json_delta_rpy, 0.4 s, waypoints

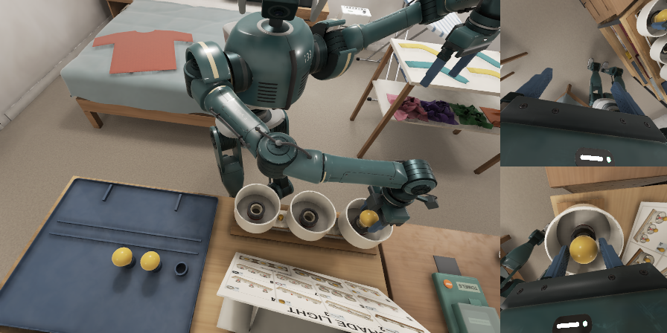R 539 67 129, 1 -2 -100, 90 -43 2, 55. L 350 332 402, 0 0 -100, 0 -100 0, 110. Base. Camera 609 -397 736, -50 31 -81, 45 89 7

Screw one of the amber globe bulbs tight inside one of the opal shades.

{"right": {"position": {"x": 0.1, "y": 0.1, "z": -0.3}, "rotation": {"roll": -0.2, "pitch": 1.1, "yaw": 52.5}}, "left": {"position": {"x": 0.0, "y": 0.0, "z": -0.6}}}
